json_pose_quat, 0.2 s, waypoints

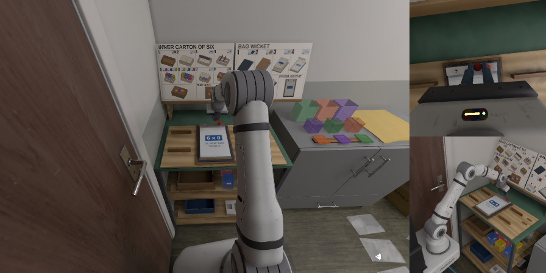R 756 -53 91, 44 -8 -89, -15 -99 1, 19. Base. Camera 7 137 628, 74 -12 -66, -16 -99 0
{"arm": {"position": [0.756, -0.053, 0.091], "rotation": [0.023, 0.971, -0.074, 0.228], "gripper": 0.019}, "base": [0.000, 0.000, 0.000]}

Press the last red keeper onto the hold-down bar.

{"arm": {"position": [0.758, -0.009, 0.090], "rotation": [0.029, 0.967, -0.102, 0.231], "gripper": 0.000}}
